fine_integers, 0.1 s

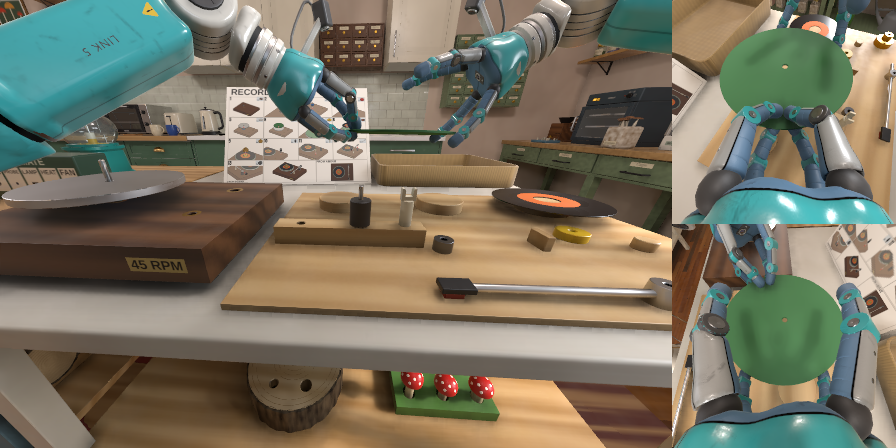R 541 -218 181, 22 80 -56, 58 -57 -59, 126, tips 0 -73 123, 73 0 123, 0 74 122, -73 0 123. L 539 -90 154, 18 -82 -54, -61 -53 59, 7, tips 0 9 122, 11 0 124, 0 -12 125, -12 0 124. Base. Head -8 23. Camera 170 -14 155, 91 -13 -40, -15 -99 0
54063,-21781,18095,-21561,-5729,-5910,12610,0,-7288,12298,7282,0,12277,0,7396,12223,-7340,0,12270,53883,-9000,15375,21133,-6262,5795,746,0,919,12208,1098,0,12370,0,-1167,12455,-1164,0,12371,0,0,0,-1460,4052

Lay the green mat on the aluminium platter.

53871,-16771,18144,-21514,-5644,-5964,11920,0,-7263,12251,7316,0,12264,0,6791,12526,-7438,0,12229,53890,-4079,15228,21100,-6323,5752,0,0,685,12111,257,0,11966,0,-198,11989,-341,0,11970,-14,0,-1,-1445,4052
